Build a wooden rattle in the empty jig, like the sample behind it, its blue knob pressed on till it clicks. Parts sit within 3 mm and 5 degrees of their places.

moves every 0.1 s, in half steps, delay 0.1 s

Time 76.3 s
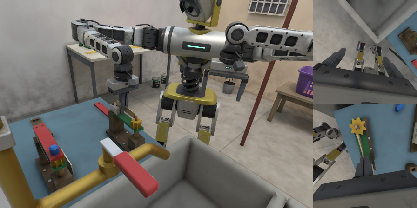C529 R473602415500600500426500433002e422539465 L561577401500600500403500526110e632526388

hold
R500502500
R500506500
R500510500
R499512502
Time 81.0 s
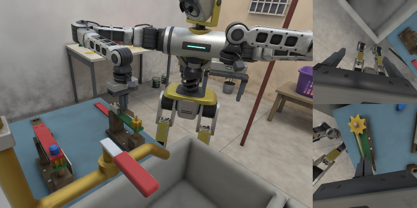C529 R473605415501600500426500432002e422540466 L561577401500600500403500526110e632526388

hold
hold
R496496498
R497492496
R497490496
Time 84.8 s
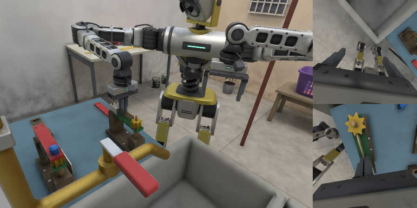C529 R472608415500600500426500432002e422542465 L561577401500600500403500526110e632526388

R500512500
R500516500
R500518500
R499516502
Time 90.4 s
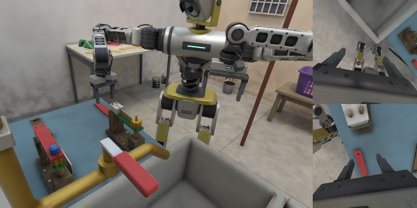C529 R444617453500600500426500433072e434548525 L561577401500600500403500526110e632526388

R486560571e545496554
R491544551e532498535
R496528531
R498514514
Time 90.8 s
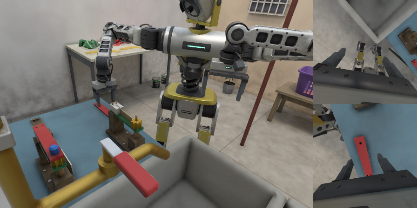C529 R441629467500600500426500433072e441548534 L561577401500600500403500526110e632526388

R500504504502500501503
hold
hold
hold
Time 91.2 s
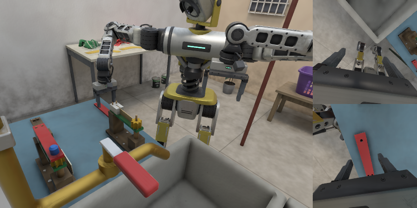C529 R441630468500600500426500433075e441547534 L561577401500600500403500526110e632526388

R504522497500500500487
R506542496
R504548497500498500500
R500544500e474490470
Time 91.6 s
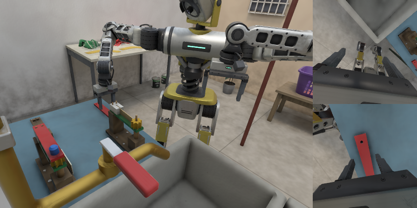C529 R442636467500600500426500433062e437548530 L561577401500600500403500526110e632526388

R500532500e476486471
R500520500e484492477
R500510500e490492489
Re494492493
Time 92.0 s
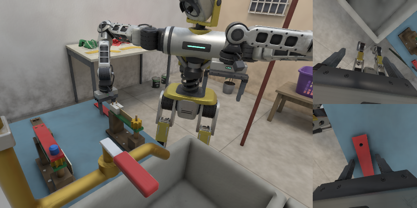C529 R442642467500600500427500432062e434545525 L561577401500600500403500526110e632526388

hold
hold
R500500500500500500460
R500500500500500500460
R500502500500500500460e495494496
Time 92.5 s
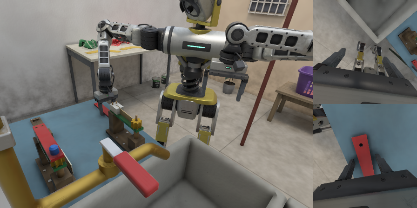C529 R442642467500600500427500432062e433545525 L561577401500600500403500526110e632526388

Re494494495
hold
R500500500500500500465
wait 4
R500470496
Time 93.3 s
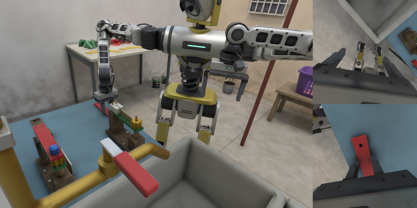C529 R442642467500600500427500432035e433544524 L561577401500600500403500526110e632525388

R501440489
R502414472
R501400452
R502394439e488512483 Le499500502
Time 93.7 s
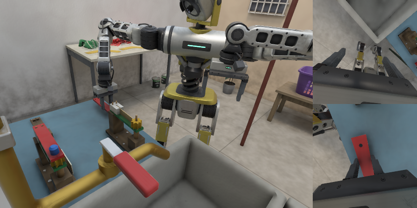C529 R442628463500600500427500432035e435543527 L562577401500600500403500526110e632525388

R507396435e474520466
R515396432
R524400430
R538424420
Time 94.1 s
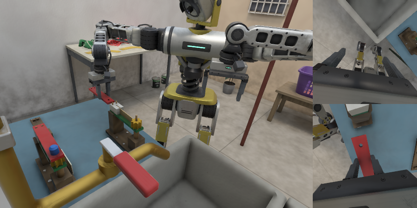C529 R444606449500600500427500432035e429545517 L561577401500600500403500526110e632525388

R552450408
R563474399
R572486399
R581490403
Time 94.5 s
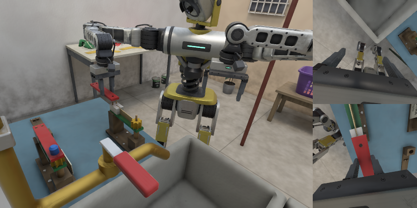C529 R455596429500600501427500432035e420544488 L561577401500600500403500526110e632525388

R584492411e509486358
R581500426
R574504442
R555510462
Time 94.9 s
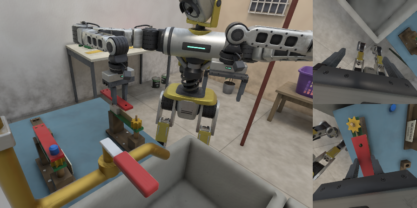C529 R473595411500600501427500432035e423542460 L562577401500600500403500526110e632526388

R534510479
R518506491
hold
hold
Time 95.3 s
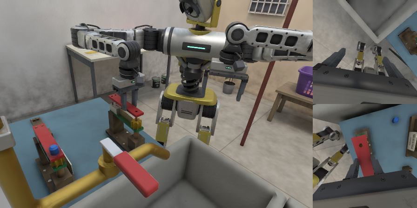C529 R480597407500600500427500432035e425542454 L561577401500600500403500526110e632526388

hold
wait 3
R500502500500502500500
R500504500
R500508500
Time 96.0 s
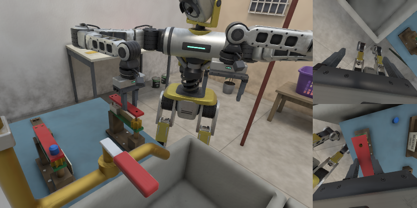C529 R480597407500600500426500433035e425543455 L561577401500600500403500526110e632526388

R498510499
R500510500
R500510500
R500510500
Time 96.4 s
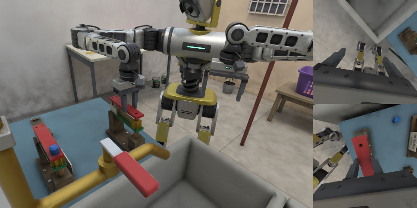C529 R480599407500600500426500433035e425543454 L561577401500600500403500526110e632526388

R500510500
R500510500
R500510500
R500510500
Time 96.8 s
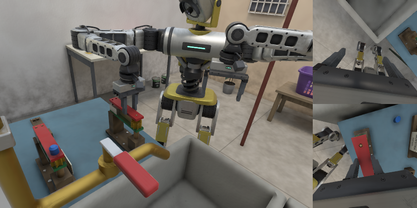C529 R479601407500600500426500433035e425544454 L561577401500600500403500526110e632526388

R500510500
R500510500
R500510500
R500508500
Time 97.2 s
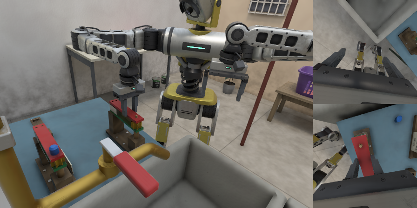C529 R479604407500600500426500433035e425545454 L561577401500600500403500526110e632526388

hold
hold
R500500500500500500523
hold
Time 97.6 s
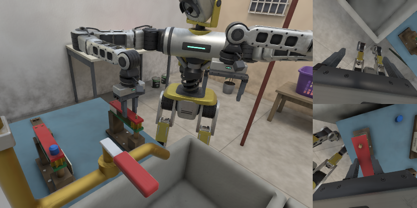C529 R479604407500600500426500433035e425546454 L561577401500600500403500526110e632526388

hold
hold
hold
hold
R500488500
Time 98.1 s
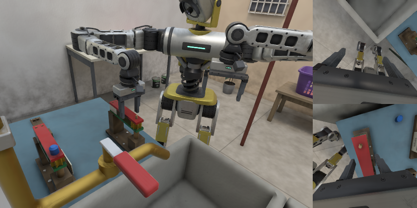C529 R479604407500600500426500433058e425546454 L561577401500600500403500526110e632526388

R498474495
R488458470
R475454440
R468484414
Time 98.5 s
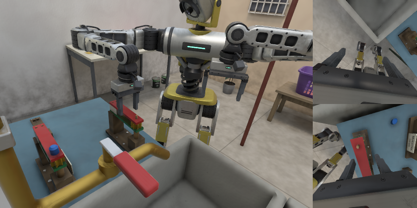C529 R477597401500600500426500433058e426543452 L561577401500600500403500526110e632526388

R462524402e520506457
R462564407e523518456
R465586415498500499503
R468598418
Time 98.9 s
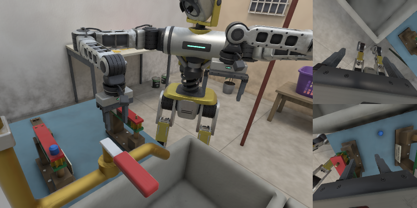C529 R469607381500600501426501433060e432547442 L562577401500600500403500526110e632526388

R469596421
R472590429
R475576440
R483556457
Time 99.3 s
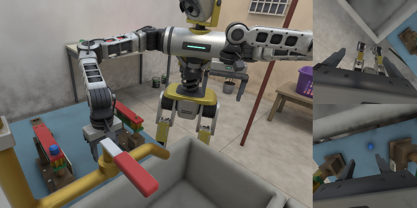C529 R463625366501600501426501433061e440555432 L561577401500600500403500526110e632526388

R489536473
R493518486
R498508495
hold
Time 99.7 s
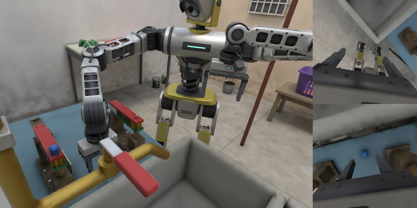C529 R461630362500600500426500433061e443558430 L561577401500600500403500526110e632526388

hold
hold
R503520499500498500487
R504538500
R503546499
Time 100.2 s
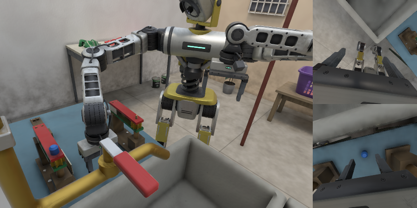C529 R462633362500600500427500432048e445560429 L561577401500600500403500526110e632526388

R500540500
R500530500
R500518500
R498508499
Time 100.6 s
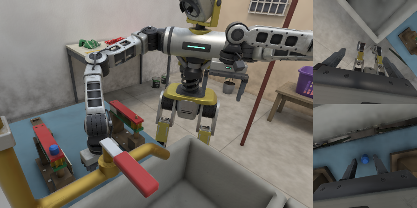C529 R462641362500600500427500432048e446563428 L561577401500600500403500526110e632526388

hold
hold
R502500501500500500460
R500500500500500500460
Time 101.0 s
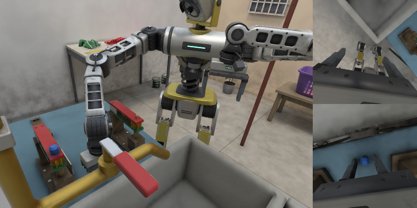C529 R462642361500600500427500432048e447563428 L561577401500600500403500526110e632526388

R500502500500500500464
hold
hold
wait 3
R503476504
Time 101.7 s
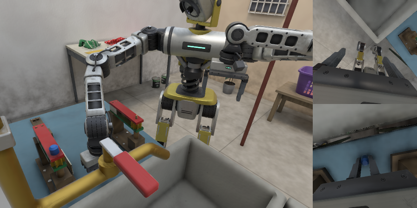C529 R462642361500600500427500432022e447563428 L561577401500600500403500526110e632526388

R508446511
R518420528
R531410548
R539408558
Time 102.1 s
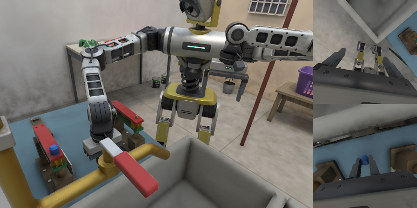C529 R466627367500600499427500432022e439556433 L561577401500600500403500526110e632526388

R541408563
R543410564e474454527
R544410565
R544410567
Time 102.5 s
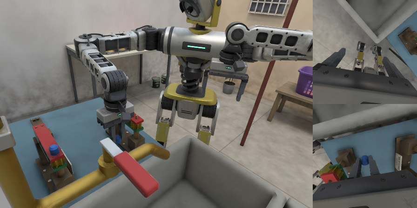C529 R475607381500600499427500432022e433546440 L561577401500600500403500526110e632525388

R544416567
R543444564
R540476561
R531498546
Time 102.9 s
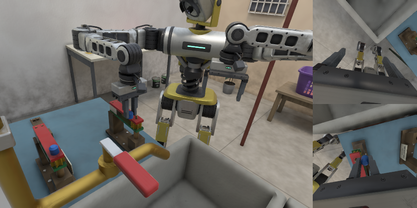C529 R484595395500600499427500432022e431542444 L562577401500600500403500526110e632526388

R521508530
R511508514
hold
R500500500
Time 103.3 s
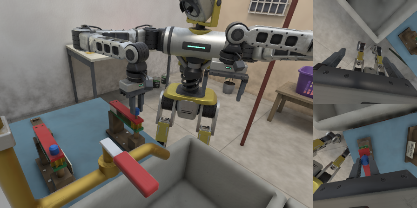C529 R487596399500600500427500432022e430542444 L561577401500600500403500526110e632525388

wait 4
R501502498
R501504498
R501508498
R501510498
R502512501
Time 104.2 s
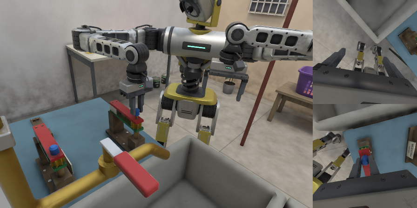C529 R487597399500600500427500432022e431543444 L561577401500600500403500526110e632525388

R502512501
R500510500
R498510499
R500510500
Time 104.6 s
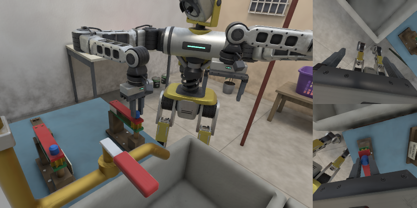C529 R487599399500600500427500432022e431544444 L561577401500600500403500526110e632525388

R500512500
R500512500
R499514502
R499518502502502501500
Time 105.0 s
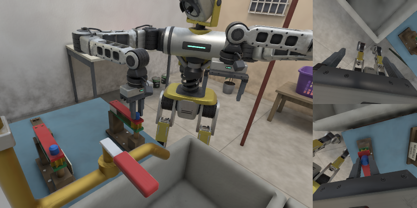C529 R487601398500600499427500432022e431544444 L562577401500600500403500526110e632525388

R500522500
R499524502
hold
R498502499
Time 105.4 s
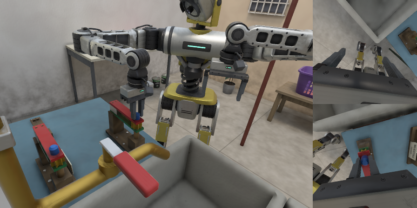C529 R487601398500600499426499433022e431545443 L562577402500600500403500526110e632525388

hold
hold
hold
R499502502
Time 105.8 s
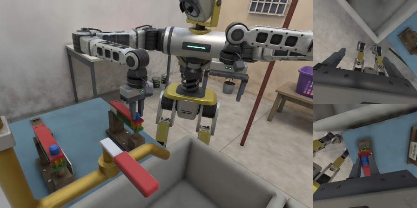C529 R487601398500600500426500433022e431545443 L562577401500600500403500526110e632526388

hold
R499500502
R499496502
R499494502
hold
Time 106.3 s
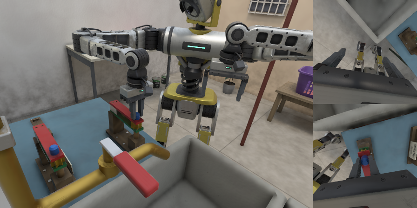C529 R487600398500600500426500433022e431544444 L561577401500600500403500526110e632525388

hold
R500498500
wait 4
R500504500
R500508500500498500524
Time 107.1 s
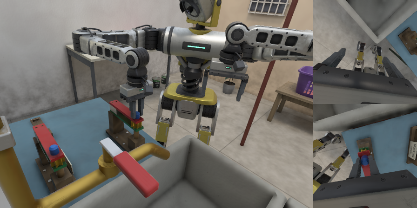C529 R487600398500600500426500433022e431544444 L561577401500600500403500526110e632525388

hold
hold
hold
hold
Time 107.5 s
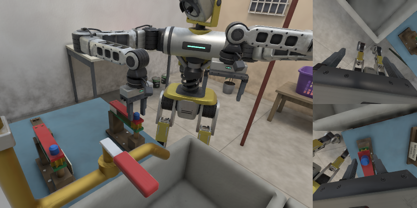C529 R487601399500600500427500432046e431545444 L561577401500600500403500526110e632525388

hold
R500470500
R495442502500502500514
R467434513500510500500
R435442529500516500529
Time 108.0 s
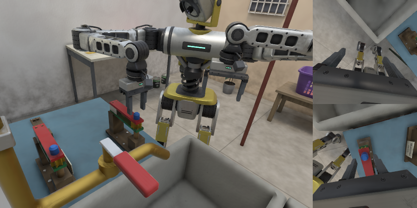C529 R485591400500600500425500434060e429541446 L562577401500600500403500526110e632525388

R415462544500520500500
R406480553502524501517
R407488560502524501500
R412490565500522500511
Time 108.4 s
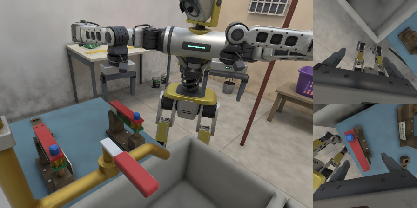C529 R465585411500600500415500448094e422541467 L561577401500600500403500526110e632526388

R426492563500520500500
R442492557502516501504
R461494541501512503500
R476496526499508502500
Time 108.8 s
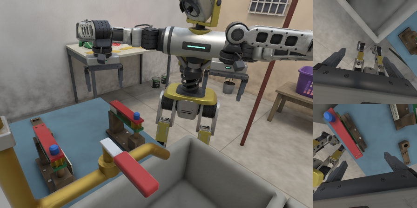C529 R452584423500600500409500459109e420542486 L561577401500600500403500526110e632526388

R490498513
hold
hold
hold
